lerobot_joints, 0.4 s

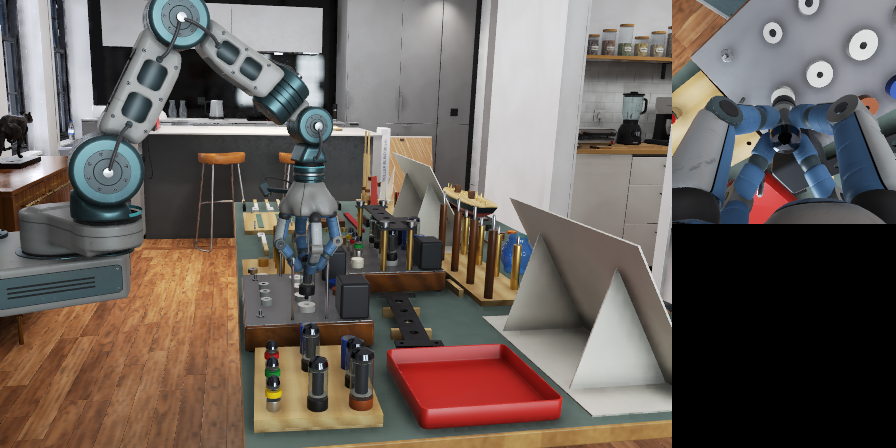R joints 73 -64 19 114 0 48 5, 458 -213 149, -1 0 -100, 97 -24 0, 22, tips 0 -19 157, 20 0 157, 0 22 157, -20 0 157. Torso joints 591. Base. Camera -113 -1197 470, 53 82 -21, 84 -54 2
{"j1.pos": 72.9, "j2.pos": -64.2, "j3.pos": 19.0, "j4.pos": 113.7, "j5.pos": 0.3, "j6.pos": 47.5, "j7.pos": 5.3, "grip.pos": 14, "thumb_x.pos": 0.0, "thumb_y.pos": -18.8, "thumb_z.pos": 156.7, "index_x.pos": 20.5, "index_y.pos": 0.0, "index_z.pos": 156.9, "middle_x.pos": 0.0, "middle_y.pos": 21.8, "middle_z.pos": 157.0, "ring_x.pos": -20.3, "ring_y.pos": 0.0, "ring_z.pos": 156.9, "t1.pos": 591.3, "forward.pos": 0.0, "left.pos": 0.0, "turn_left.pos": 0.0}

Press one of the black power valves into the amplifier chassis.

{"j1.pos": 73.0, "j2.pos": -64.1, "j3.pos": 19.5, "j4.pos": 113.7, "j5.pos": 0.2, "j6.pos": 46.9, "j7.pos": 5.1, "grip.pos": 4, "thumb_x.pos": 0.0, "thumb_y.pos": 12.2, "thumb_z.pos": 135.7, "index_x.pos": -24.2, "index_y.pos": 0.0, "index_z.pos": 120.1, "middle_x.pos": 0.0, "middle_y.pos": -24.5, "middle_z.pos": 119.4, "ring_x.pos": 24.5, "ring_y.pos": 0.0, "ring_z.pos": 120.1, "t1.pos": 591.3, "forward.pos": 0.0, "left.pos": 0.0, "turn_left.pos": 0.0}
